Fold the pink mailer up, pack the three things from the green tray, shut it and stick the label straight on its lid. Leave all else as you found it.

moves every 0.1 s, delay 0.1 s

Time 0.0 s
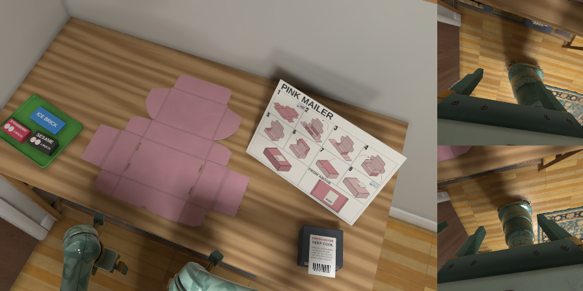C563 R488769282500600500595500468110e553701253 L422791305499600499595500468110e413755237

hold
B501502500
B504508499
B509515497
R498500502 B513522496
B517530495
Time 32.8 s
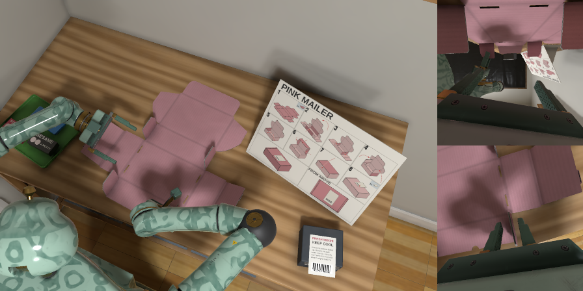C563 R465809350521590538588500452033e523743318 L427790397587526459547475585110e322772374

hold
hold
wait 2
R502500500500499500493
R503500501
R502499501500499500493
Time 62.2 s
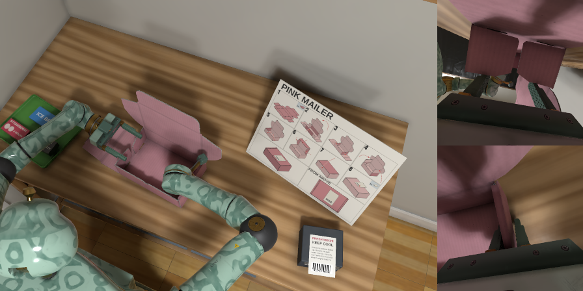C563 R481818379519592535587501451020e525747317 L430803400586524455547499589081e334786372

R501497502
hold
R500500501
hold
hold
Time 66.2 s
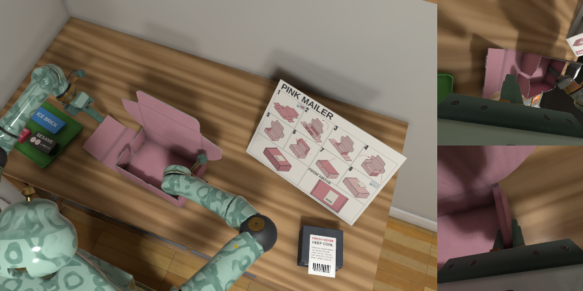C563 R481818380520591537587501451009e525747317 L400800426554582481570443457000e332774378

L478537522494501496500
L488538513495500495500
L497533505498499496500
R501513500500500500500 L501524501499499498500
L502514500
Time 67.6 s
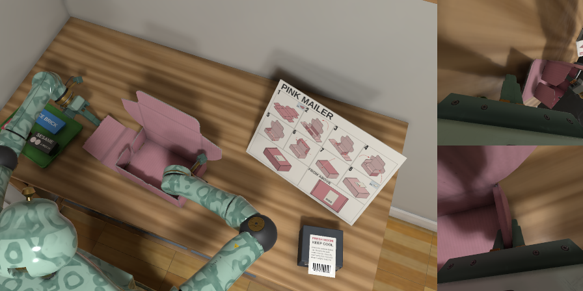C563 R481818380520591537587500451009e525747317 L392820433560576475566436461000e338779378

hold
L501501501
hold
L502501501
L508501501498502498500
L514500501497504495500
L515490499496503493500
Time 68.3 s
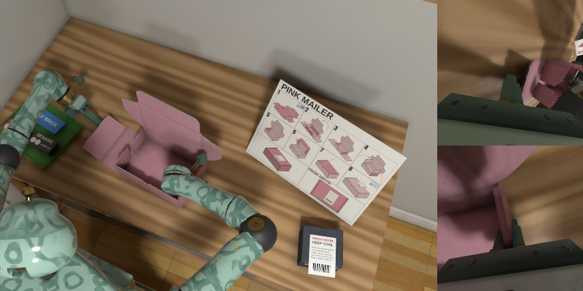C563 R481818380520591537587500451009e525747317 L394820433561574473563434460000e340778378

L514478496495501491500
L517475491494501491500
L522483488495501493500
L523506488499500499500
L520525490503499506500
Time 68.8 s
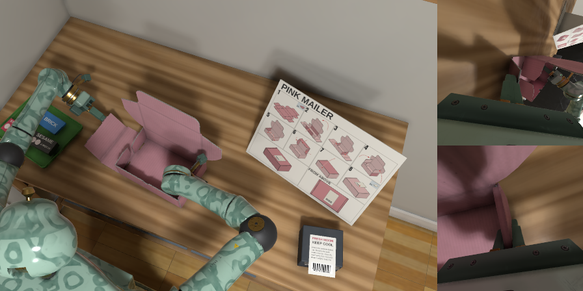C563 R481818380520591537587500451009e525747317 L404811429570563466553423464000e343778380

L515514492504500507500
L511492494503500505500
L512478494
L513478493e500498502
L510486495
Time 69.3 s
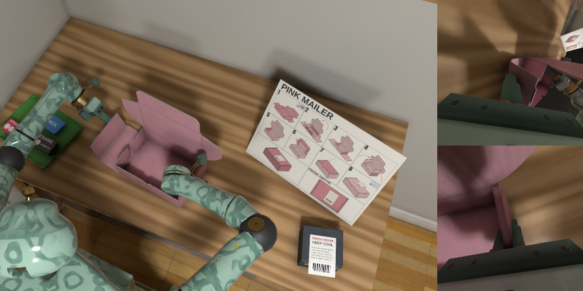C563 R481818380520591537587500451009e525747317 L411810425564571470559430461000e343780378

hold
hold
L501501501500500500500
L502499500
L508493497500500501500
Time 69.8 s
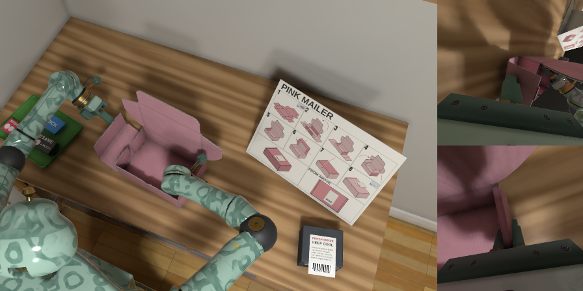C563 R481818380520591537587500451009e525747317 L412808424564571470559430461000e343780378

L515486492501500501511
L517485490
L516489489502500500523
L515492488503500499500
L514495487504500499518
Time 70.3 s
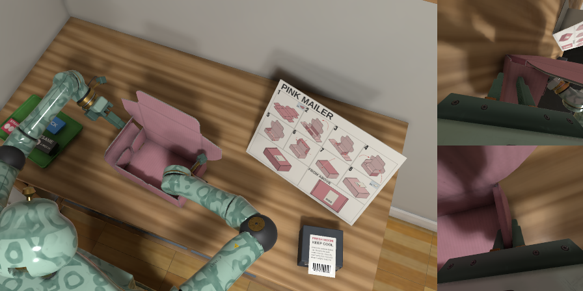C563 R481818380520591537587500451009e525747317 L420801419563572472560431459028e343779379

L513499487506500500500
L513501487508500501509
L512503488508500502500
L512506489509499505500
L510510492511497509500e505505498
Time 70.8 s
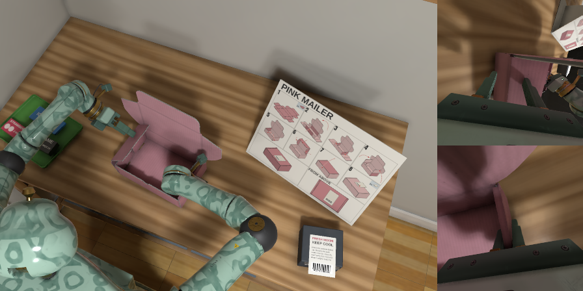C563 R481818380520591537587500451009e525747317 L426801412562576483562439451055e342783376

L508514493515496513496e506504499
L505519495519494517500e507503499
L503522497522492519489e509504500
L502523498523491518500e512505499
L501523499520491516495e515506498
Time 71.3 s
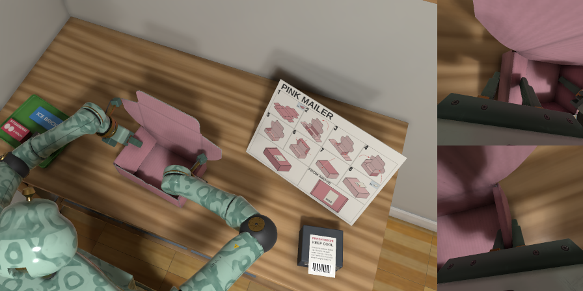C563 R481818380520591537587500451009e525747317 L430808409539591516580476445044e345785376

L500522500514493512500
L499521501509495508481
L496515504504497505500
L494510506501499503480
L492505507
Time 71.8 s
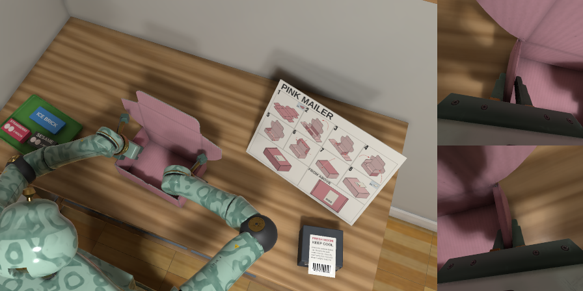C563 R481818380520591537587501451009e525747317 L429817408521590537587500451013e350788374

L493504506
L493504506
hold
hold
hold
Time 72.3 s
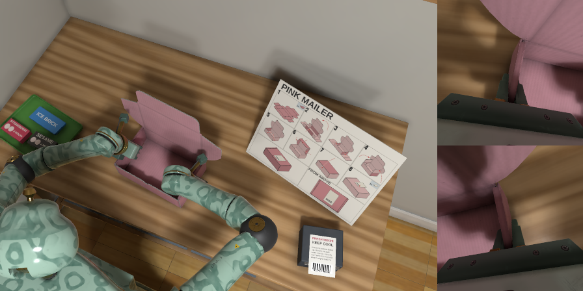C563 R481818380520591537587501451009e525747317 L429817409521590537587501451009e349788374

L494503506499500500500
hold
hold
R503513499499500499508 L494510505499500500508
L494516505
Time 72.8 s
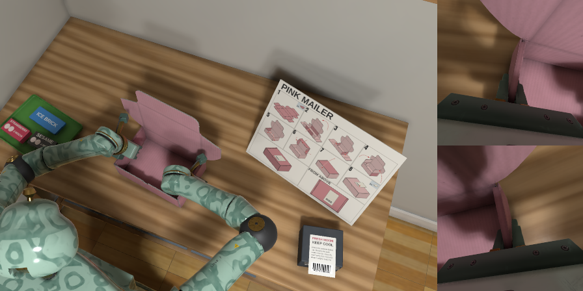C563 R481818380520591537587501451009e524747317 L428817409521590537587500451009e349788374

R503512500500500499508 L494518506499500500508
L495519506500500500500
hold
L495516506
hold
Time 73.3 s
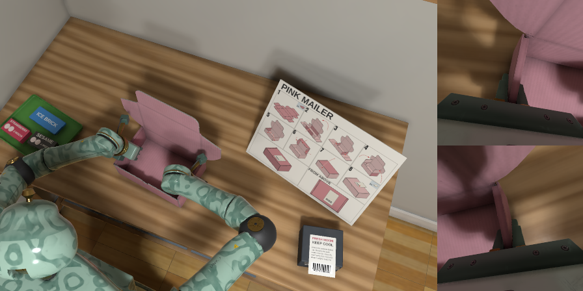C563 R481818380519591536587501451010e524748317 L428820408520591536587500451010e349789374

hold
R504513500
R505515499
R505517499
R506519499
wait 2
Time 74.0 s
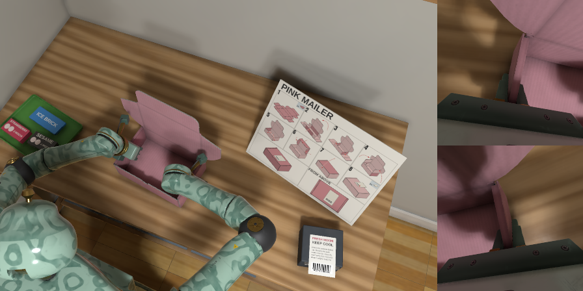C563 R481819379519592535587501451010e524748317 L428820408520591536587500451010e350789374

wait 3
R506516500
R505514501 L497517506
R504512501 L498518506
R504510501 L498518505
L498518505
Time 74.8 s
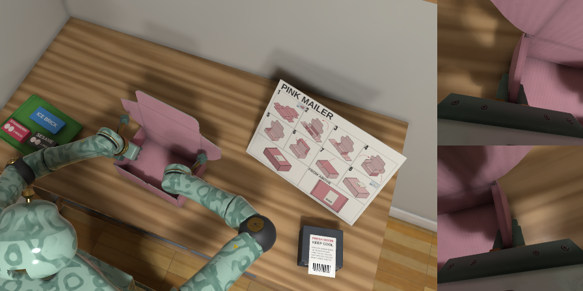C563 R480819379519592535587501451010e524748317 L428820408520591535587500451010e350789374

hold
hold
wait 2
R503508501502500498510 L499514504502500499510
R502506501501500499519e500499500 L499510503501500499519
R501504502501500500500 L501505502501500499500
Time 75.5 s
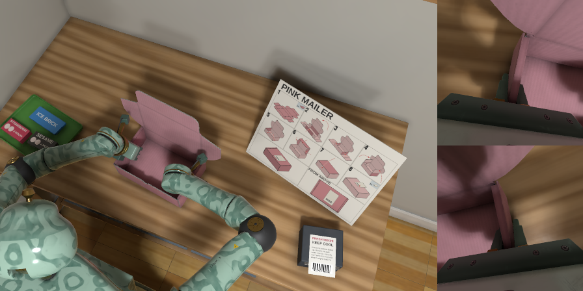C563 R481819379519592534587500451020e524748317 L428820408519592535587500451018e350789374

R500500501501500500500 L501500501501500499500
R499489499 L500488498501500499500
R497477495500500500500 L497476495
R496475493498500501500 L496473493498500501500
R496480494496500502500 L495475493494500503500
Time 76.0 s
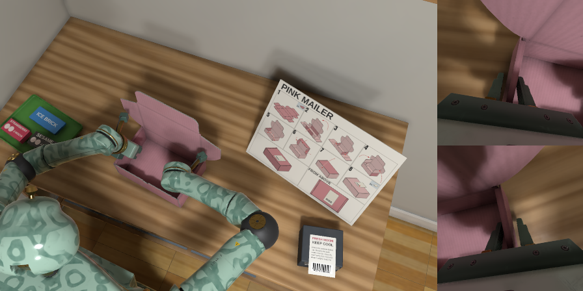C563 R480814379518592534587501451029e525743317 L428815407519592535587500451029e349787375

R497477493492500504500 L490471495490497506500
R498469489489501506489 L480464498487493507540
R504468482489502506500 L466466506487485504540
R512472476491502505500 L454475515490477501527
R520478471493503504500 L448483521493472500500e462476501
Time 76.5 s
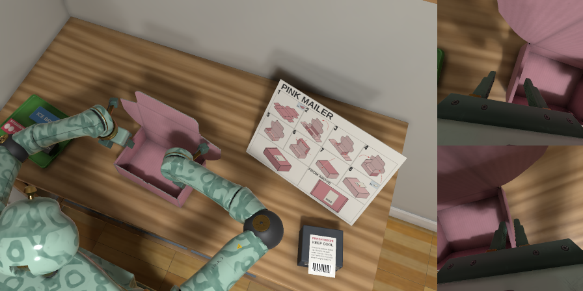C563 R480799373511597520586500450018e527733314 L419798406509598520593499462069e347770384

R526482468495503503500 L444486524494469500500e461480496
R529486466495503503500 L443488526494468499500e461481493
R529487466495504503482 L443490526494469499500e464483490
R529490466495504503500 L443496525495469499500e468487489
R529493466495504502500 L443501525495469499500e472491488
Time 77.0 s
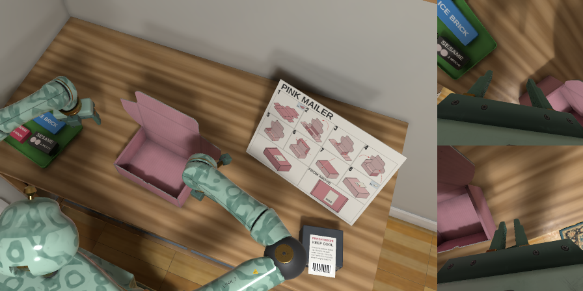C563 R493789356506599511584501445016e538727296 L389791418502599512598496518073e326758381

R530495465495504502500 L443506526495469500500
R530495466496504503500 L444508525496470500500
R530496466496504503500 L445509524496470499500
R527496468495504502500 L449508522496472499500
R520497475 L461506518497479500500
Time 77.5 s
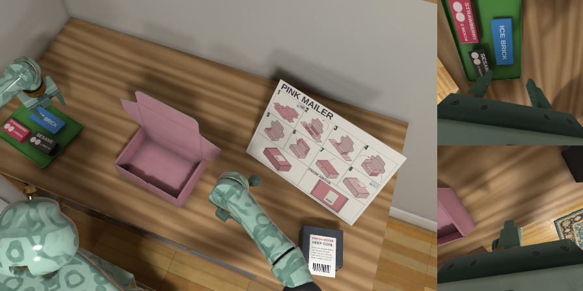C563 R510786339501600504579501439000e545729274 L358793431500600503572498569073e313754375

R513498485497501501500 L477504511499487500500
R507499492 L489502505500494501500
hold
hold
L500500500500500500500
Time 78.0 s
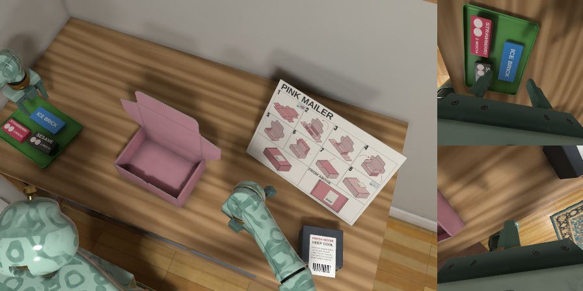C563 R516784331499600500578500437000e546730265 L346795437500600500555500584073e312753374

hold
hold
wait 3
R500499498 L500499498
hold
L499499499
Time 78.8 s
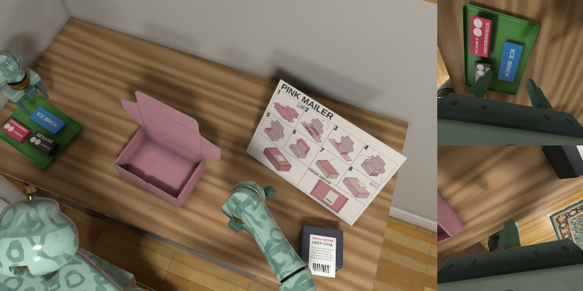C563 R516784331500600499578500437000e546730265 L346795437500600500555500584073e312753374

hold
hold
L499508499500500500496
L499518499
L499534500
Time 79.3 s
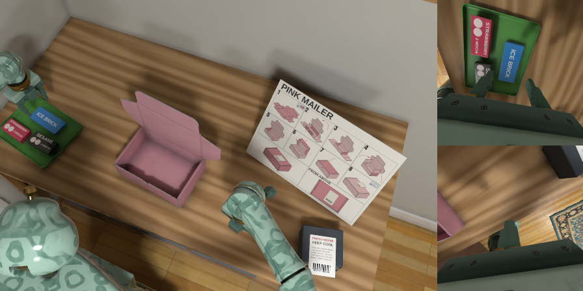C563 R516784331500600499578500437000e546730265 L345798436500600500555500584069e312754374

L498546500500499500500
L498546500
L499538499
L500524499
L500512499
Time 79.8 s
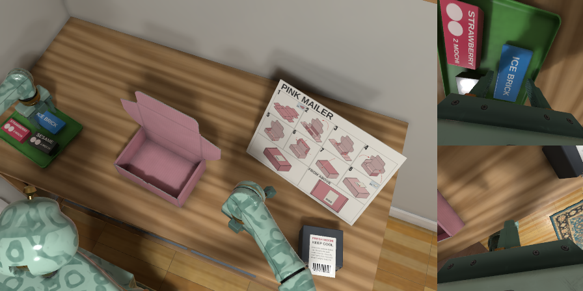C563 R516784331500600499578500437000e546730265 L345819436500600499554501584069e312762372

L500504500
hold
hold
L500499499500500500496
hold
L500500500500500500496
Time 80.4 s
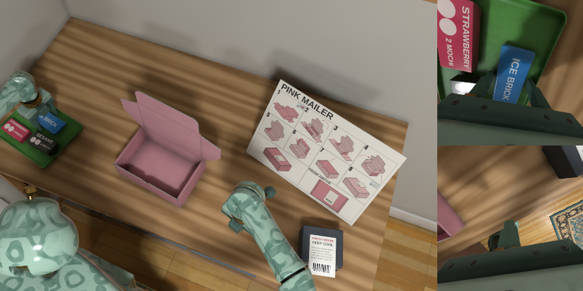C563 R516784331500600499578500437000e546730265 L345821436500600500554500584066e312763372

L500500500
L500499500500500500496
hold
L499499499500500500496
hold
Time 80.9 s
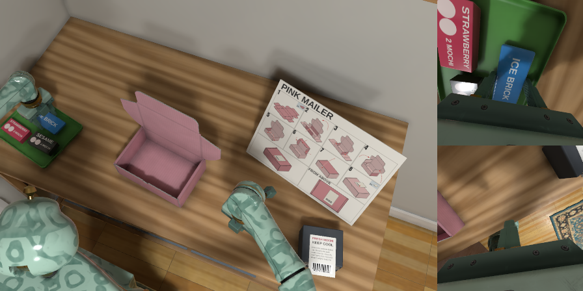C563 R516784331500600499578500437000e546730265 L345821436500600499554501584058e313763372

L500499499500500500496
hold
L500500500
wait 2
L500490499
L501479499501501500500
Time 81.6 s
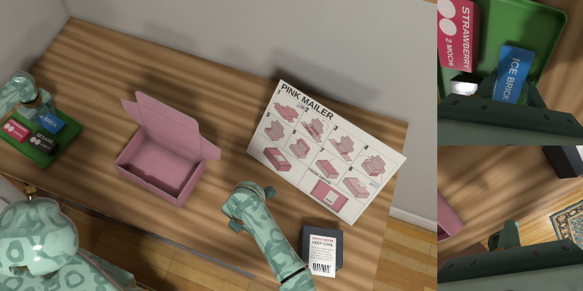C563 R516784331500600499578500437000e546730265 L345821436500600499554501584058e313763372

L506464497501503500500
L513454493500505500500
L522454486499510500500
L531463477499515500500
L540476469499520500500e505497504
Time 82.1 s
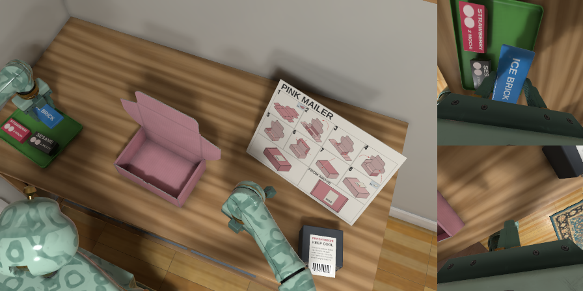C563 R516784331500600499578500437000e546730265 L352801432500600501564500577058e311756373

L546487463499523500500e508502505
L548493460499525500500e511503507
L548494460499526500500e515503510
L549494459499526499500e521503512
L550494459499526499500e526503514
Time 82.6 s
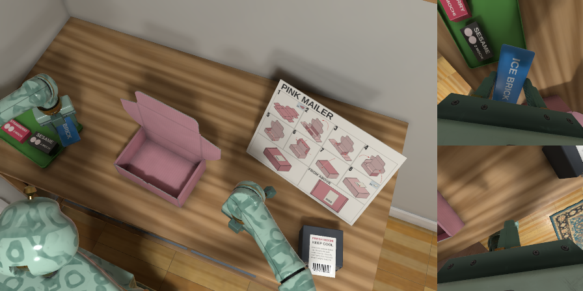C563 R516784331500600499578500437000e546730265 L377794413500600501591500542058e316756376

L549493459499525500500e531502515
L549494459499525500500
L549494459500526500500
L550495461500526500500
L551496470499523499500
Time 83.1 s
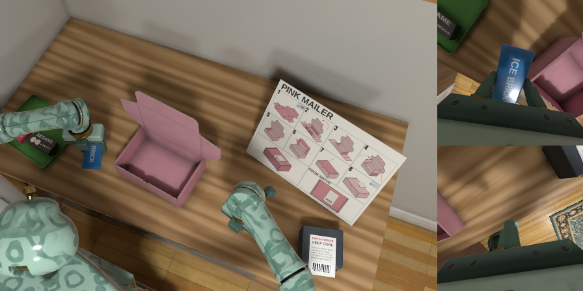C563 R516784331500600499578500437000e546730265 L405791392499600501600501495058e333756385

L554498480499520499500
R500499500 L558501492500517499500
L562503501500515499500
L562504506500514499500e561510493
L557504507501512499500e556511488
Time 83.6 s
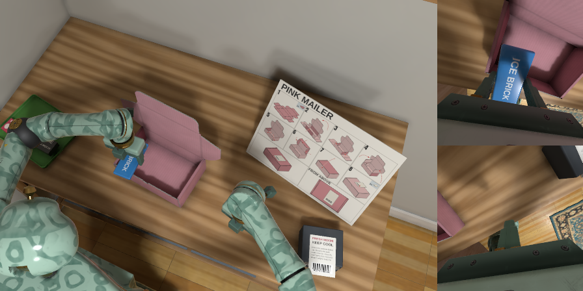C563 R516784331500600499578500437000e546730265 L435792386499600499593501462058e363756389

L543503505501509499500
L527501503501506499500
L512501501
L503500501500501499500
hold
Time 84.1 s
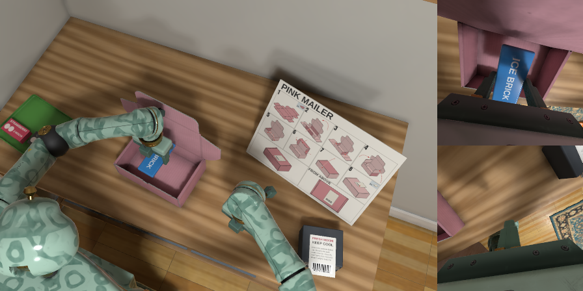C563 R516784331500600499578500437000e546730265 L452793388499600500587501451058e383759384

hold
L500500499
hold
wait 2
L500508500
L501519500
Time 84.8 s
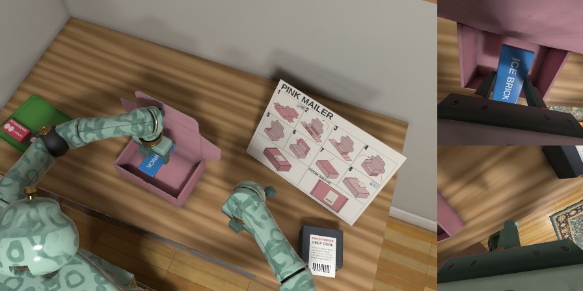C563 R516784331500600499578500437000e546730265 L452793389500600500587500451058e383759384

L501536500500499500500
L501548500
L501550499
L500540499501500499500
L500526500
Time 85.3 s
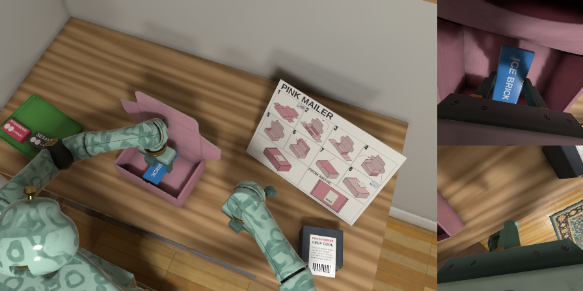C563 R516784331500600499578500437000e546730265 L452813389499600499587500452058e383773379

L500513500500500499510
L500505499500500500508
hold
hold
hold
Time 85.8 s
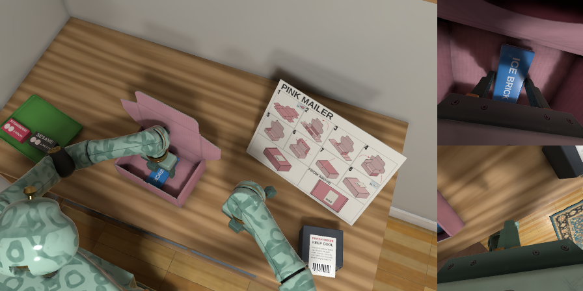C563 R516784331500600499578500437000e546730265 L452821389500600500587500452066e382779376

L499499500
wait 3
Le499497502
Le496485509
Le495474515
L500499499e496469516
